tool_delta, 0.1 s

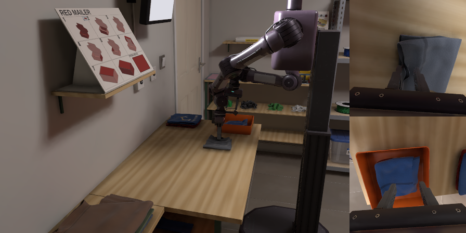R 340 585 1919, -8 100 3, -95 -8 31, 50. L 240 701 1717, -5 98 -19, -23 -19 -95, 25. Base. Camera 1512, -1 32 95, 100 2 0

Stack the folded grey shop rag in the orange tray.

R500500500500500500500 L501490498507500500500 B500500500
